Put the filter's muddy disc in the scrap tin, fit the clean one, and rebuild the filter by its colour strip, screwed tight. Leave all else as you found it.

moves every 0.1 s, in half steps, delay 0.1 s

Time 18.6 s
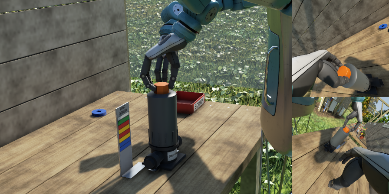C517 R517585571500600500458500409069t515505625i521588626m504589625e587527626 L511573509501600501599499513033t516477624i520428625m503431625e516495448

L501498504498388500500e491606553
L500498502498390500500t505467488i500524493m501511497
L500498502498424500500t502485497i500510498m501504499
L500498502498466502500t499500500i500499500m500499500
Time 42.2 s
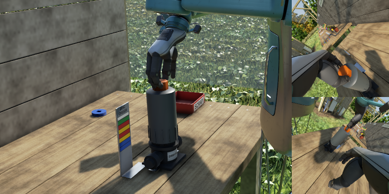C517 R517585571500600500458500409069t515505625i521588626m504589625e587527626 L511571509501600500556500583032t520477625i520428625m503432624e515512460

Lt501464486i500526491m501506498
Lt499471491i500522494m501503499
L500494500
L500476500t499471491m501504499e502482500
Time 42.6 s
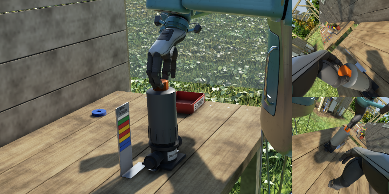C517 R517585571500600500458500409069t515505625i521588626m504589625e587528626 L511571509500600500554500584032t519477624i521428626m503432624e516511461

L500452500t500471490i499523493m501505498e506458499
L500430500t500469489i499525492m501507498e512436497
Re500502500 L500416500t501467487i499526491m501508497e514424497
L500410500t502463486i499529490m501509497e521422495
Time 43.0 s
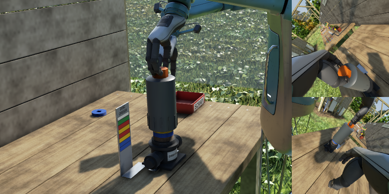C517 R517585571500600500458500409069t515505625i521588626m504589625e587527626 L511560509500600500555500584033t517477624i521427626m504431625e517503460

L500412500t503462484i499530489m501510496e525426494
L500410498e529426493
L498420492498504500500e526438488
L486442474498514500500e517448465
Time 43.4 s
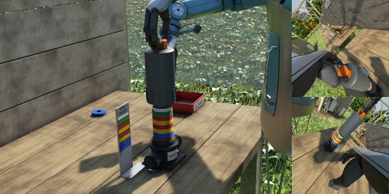C517 R517585571500600500458500409069t515505625i521588626m504589625e587528626 L511542509500600500555500584032t515476624i524428626m504430625e522487459

L473468453500526500500e504458436
L459492427500538500500e484484403
L452510413500546500500e478502382
L451530411500550500500
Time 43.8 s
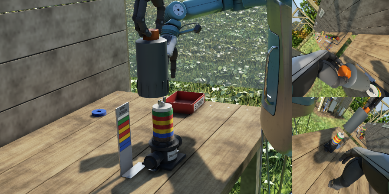C517 R517585571500600500458500409069t515505625i521588626m504589625e588528626 L504536498500600500571500570032t515476624i524428626m504430625e523479447

R499498496 L454546416500552500500
R495492479 L459562425498552500500
R490482457 L462572431498550500500
R485472434 L463578435500550500500
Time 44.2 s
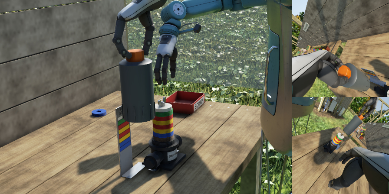C517 R517584568500600500458500409069t515505625i521588626m504589625e587528625 L495547481500600500592500539032t515476624i524428626m504430625e520485421

R483464418 L465578434500550500500e517556396
R482462410 L465578434500550500500e527556402
R481464406 L465576434500548500500e536556404
R480470402 L465576436500548500500t506462485i496530489e540558413
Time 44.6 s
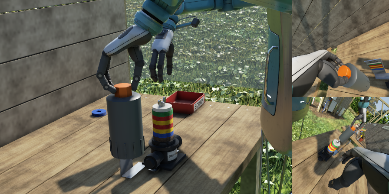C517 R513577551500600500458500409069t515505625i521588626m504589625e576528622 L487564467500600500600500503032t515476624i524428626m504430625e523497399

R480478402 L466574440500546500500e541550429
R480488402 L473564453500538500500
R480496402 L483552469500526500500
R480500404e431498440 L491544486500514500500
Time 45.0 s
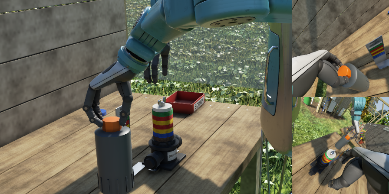C517 R509573530501600500458501409069t515505625i521588626m504589625e560527613 L481578456500600500596500474032t516477624i521428626m504431624e530508384

R480500412 L494538493
R486500429 L499534496
R491500453 L500528500t503472491i499521494m501507498
R495500477 L500516502t501492499i500506499m500502500
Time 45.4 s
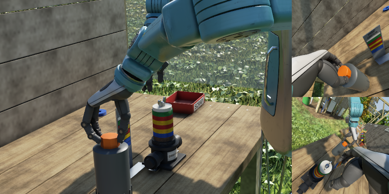C517 R505573513501600500458501409069t515505625i521588626m504589625e548527600 L480587454501600500595499470032t516477624i521428626m504431624e531512383

Lt500501500i500499500m500499500
Lt500501500i500499500m500499500
Lt500501500i500498500m500498500
Lt500501500i500498500m500497500
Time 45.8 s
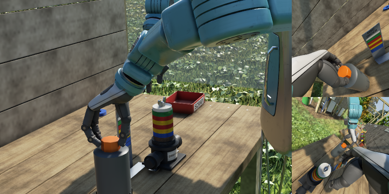C517 R505573512500600500458500409069t515505625i521588626m504589625e546528598 L480588454500600500595500470037t515479625i521426626m503429625e530513383

Lt500507500i500494500m500493500
Lt500510499i500492499m500490500
Lt500508499i500495499
Lt500503500i500499500m501497501
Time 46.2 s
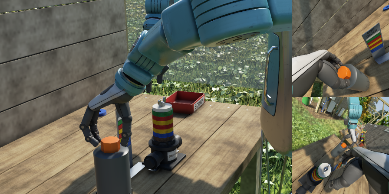C517 R505573512500600500458500409069t515505625i521588626m504589625e546528598 L480588454500600500595500470051t515486624i521419625m503421625e530513383

Lt500499500m501500500
hold
hold
R511508483 L500482500
R519514465500498500500 L500460500
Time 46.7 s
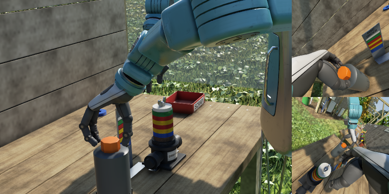C517 R505573511500600500458500409069t515505625i521588626m504589625e546528598 L480588454500600500595500470052t515487624i521420626m504420625e530513383

R527522449 L500446498e510470492
R527526449e483512469 L500442498e511470493
R520534463e488514476 L500450500e509476496
R510538481 L500462500
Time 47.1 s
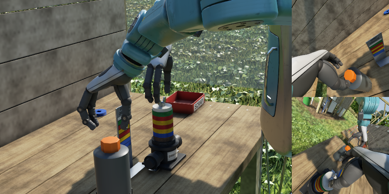C517 R510578502500600500459500409069t515505625i521588626m504589625e543530593 L480576454500600500595500470052t515487624i521420626m504420625e532509382

R503540495 L502484500
R500526500
R500514500 L500498500
hold
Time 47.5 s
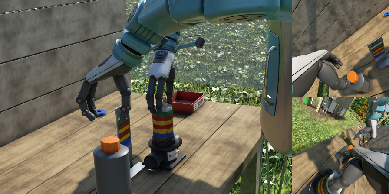C517 R511584500500600500459500409069t515505625i521588626m504589625e542534591 L480573454500600500595500470052t515487624i521420626m504420625e533506382

hold
hold
R500502500
R500506500t499501499
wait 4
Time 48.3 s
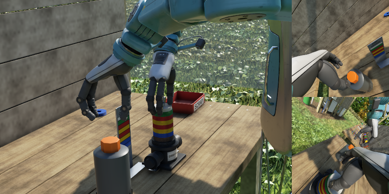C517 R511585500500600500459500409070t515504624i521588626m504589625e542534591 L480573454500600500595500470052t515487624i521420626m504420625e533506382

R497496505t500502501
R494492510
R489492515
R487496517t500499500
R481498517t500499500
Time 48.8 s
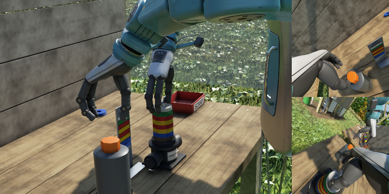C517 R510584502500600500459500409068t515506625i521588626m504589625e543533592 L480573454500600500595500470052t515487624i521420626m504420625e533506382

R476500514
R477500509t497498499
R479500505
R482500502t496499499
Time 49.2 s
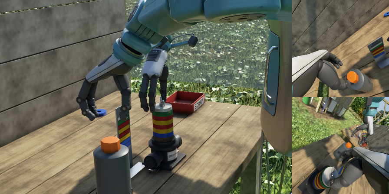C517 R506584505500600500459500409069t518505625i521588626m504589625e543533593 L480573454500600500595500470052t515487624i521420626m504420625e533506382

R484500504t496500500
R490500502t496502500
hold
Rt501501500
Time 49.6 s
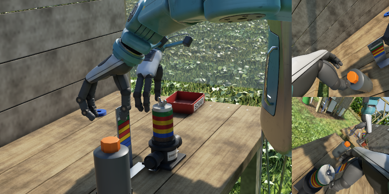C517 R503584505500600500459500409070t513503624i521588626m504589625e543533592 L480573454500600500595500470052t515487624i521420626m504420625e533506382

hold
hold
R514500499
R524500497
R508500492500500500500t502501501
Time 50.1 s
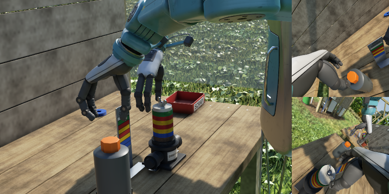C517 R504584505500600500459500409070t513504624i521588626m504589625e543533593 L480573454500600500595500470052t515487624i521420626m504420625e533506382

R482500486
R473500479
R477500472
R489500470t499504500
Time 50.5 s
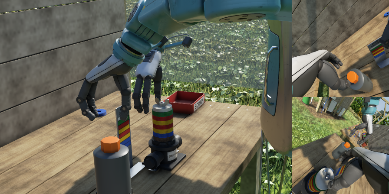C517 R502584502500600500459500409072t516502624i521588626m504589625e542533590 L480573454500600500595500470052t515487624i521420626m504420625e533506382

R501498467t499505500e486494474
R511498469t499506500
R522498472t501506500
R531500483t502505500
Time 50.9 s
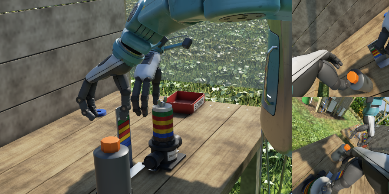C517 R502583496500600500459500409070t512504624i521588626m504589625e539533585 L480573454500600500595500470052t515487624i521420626m504420625e533506382

R536502494t503504500
R534502507t504502500
R530500516
R520500526t504497501
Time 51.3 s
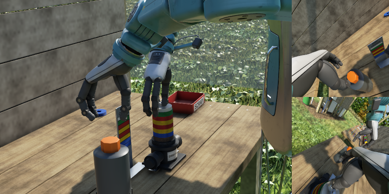C517 R509583495500600500460500409064t513510624i521588626m504589625e539533586 L480573454500600500595500470052t515487624i521420626m504420625e533506382

R511500532t504496501
R500502535t502494500
R489500531t501494500
R477500526t499494499
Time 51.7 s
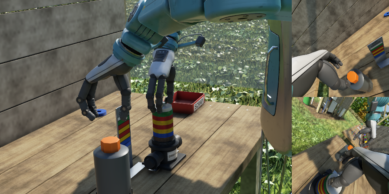C517 R511583501500600500459500409065t519508625i521588626m504589625e542533591 L480573454500600500595500470052t515487624i521420626m504420625e533506382

R469500517t498495500
R466500506t496495499
R466500493t495497500
R471498482t495499500
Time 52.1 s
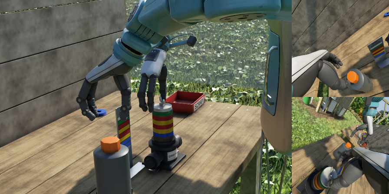C517 R505583504500600500459500409072t519502624i521588626m504589625e543533592 L480573454500600500595500470052t515487624i521420626m504420625e533506382

R478498474t495501500
R489498470t495504500e484494473
R501500467t496506500e486494474
R513500468t498507500
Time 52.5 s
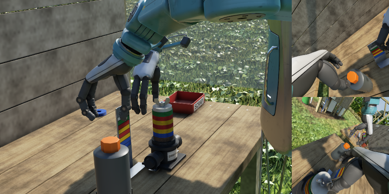C517 R501583499500600500459500409075t513499624i521588626m504589625e540533587 L480573454500600500595500470052t515487624i521420626m504420625e533506382

R522500472t500507500
R531500481t503507501 L500502500
R533500493t505506501
R534500507t506504501
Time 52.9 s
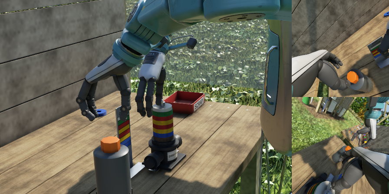C517 R505583494500600500460500409068t510506624i521588626m504589625e539533584 L480573454500600500595500470052t515487624i521420626m504420625e533506382

R531500518t506501501
R522500526t506498500
R513502532t505496500
R500502535t503495500
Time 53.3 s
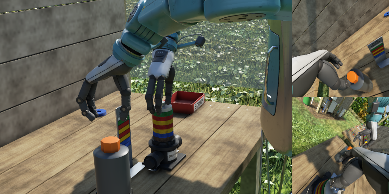C517 R511583498500600500459500409063t516511625i521588626m504589625e541533588 L480573454500600500595500470052t515487624i521420626m504420625e533506382

R489500533t501494500
R477500526t499493500
R471500517t498494499
R466500506t496495499
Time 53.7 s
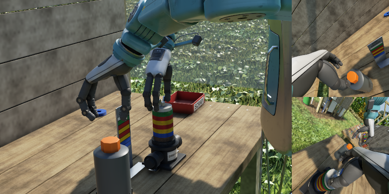C517 R508583504500600500459500409068t520506625i521588626m504589625e543533593 L480573454500600500595500470052t515487624i521420626m504420625e533506382

R466500493t495497499
R471498482t495499500
R478498474t494501500
R489498470t495503500e484494473
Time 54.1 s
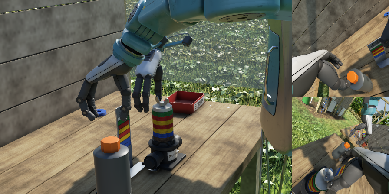C517 R502583502500600500459500409074t517500624i521588626m504589625e542533590 L480573454500600500595500470052t515487624i521420626m504420625e533506382

R500500465t496505500e484492473
R511500467t498506500
R522500472t501506501
R531500483t503506501
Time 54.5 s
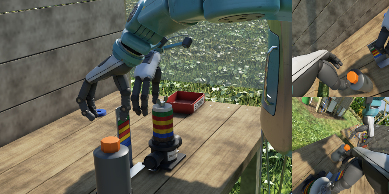C517 R502583496500600500459500409072t510502623i521588626m504589625e539532585 L480573454500600500595500470052t515487624i521420626m504420625e533506382

R536500494t505505501
R534500507t505504501
R531502518t506501500
R523502528t506499500
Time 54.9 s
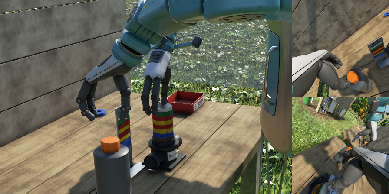C517 R509583495500600500460500409064t512509625i521588626m504589625e539532586 L480573454500600500595500470052t515487624i521420626m504420625e533506382

R513502532t505497500
R499500533t503495500
R489500531t501494500
R477500526t499493500
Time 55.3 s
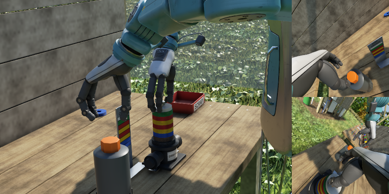C517 R511583501500600500459500409064t519509625i521588626m504589625e542532591 L480573454500600500595500470052t515487624i521420626m504420625e533506382

R469500517t497494500
R466498506t496495499
R466498495t495497499
R472498484t494499499
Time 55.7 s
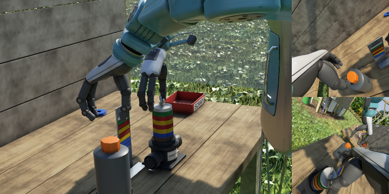C517 R505583504500600500459500409072t519502624i521588626m504589625e543532592 L480573454500600500595500470052t515487624i521420626m504420625e533506382

R478500476
R488500482t495503500
R496500491t497504500
hold
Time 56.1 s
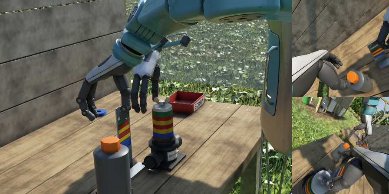C517 R501583500500600500459500409073t514501624i521588626m504589625e540532588 L480573454500600500595500470052t515487624i521420626m504420625e533506382

Rt499505501
Rt500505501
Rt501506501
hold
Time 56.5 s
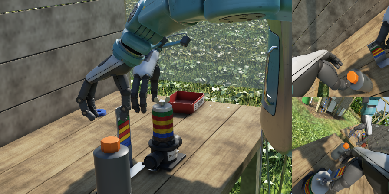C517 R501583500500600500459500409071t513503624i521588626m504589625e540532588 L480573454500600500595500470052t515487624i521420626m504420625e533506382

Rt502505500
hold
Rt502504500
Rt502504500
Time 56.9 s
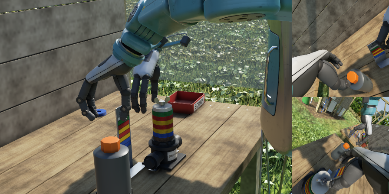C517 R501583500500600500459500409068t514505624i521588626m504589625e540532588 L480573454500600500595500470052t515487624i521420626m504420625e533506382

Rt502503500
Rt502503500
R500500492t502502500
R503500477
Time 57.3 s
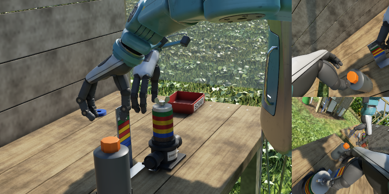C517 R501583500500600500459500409068t514506624i521588626m504589625e540532588 L480573454500600500595500470052t515487624i521420626m504420625e533506382

R509500469
R518500471t503502501
R526500480e496494493
R532500489
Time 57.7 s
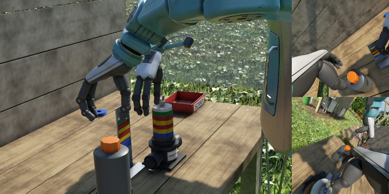C517 R503583495500600500459500409068t514506624i521588626m504589625e539532585 L480573454500600500595500470052t515487624i521420626m504420625e533506382

R535498500
R534500513t503499500
R524500523
R515502531t502496499
